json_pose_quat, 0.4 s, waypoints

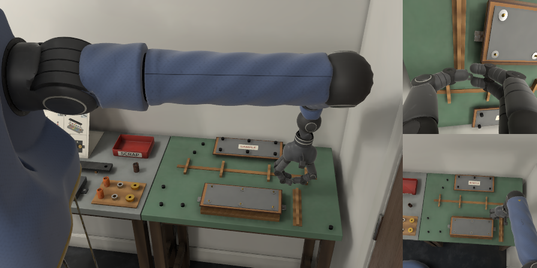R 463 -802 880, 2 11 -99, 13 98 11, 2, tips 0 -14 158, 15 9 159, -15 13 159. Base. Camera -705 -554 1909, 82 5 -57, 4 -100 -3
{"arm": {"position": [0.463, -0.802, 0.880], "rotation": [0.006, 0.067, 0.996, 0.057], "gripper": 0.002, "thumb": [0.000, -0.014, 0.158], "index": [0.015, 0.009, 0.159], "middle": [-0.015, 0.013, 0.159]}, "base": [0.000, 0.000, 0.000]}

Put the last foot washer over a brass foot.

{"arm": {"position": [0.464, -0.642, 0.886], "rotation": [0.004, 0.068, 0.997, 0.037], "gripper": 0.001, "thumb": [0.000, -0.012, 0.157], "middle": [-0.015, 0.011, 0.159]}}
